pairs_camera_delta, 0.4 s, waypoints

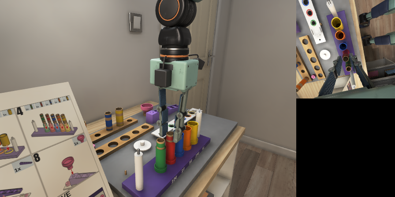R 58 84 432, 0 95 33, 75 21 -62, 30. Base. Camera 345, -1 -95 -32

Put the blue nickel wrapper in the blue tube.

position x=-30 y=-41 z=+14 rotation rx=+0.1 ry=-0.1 rz=+0.2 grip=+7 | base forward=+0 left=+0 turn_left=+0.0
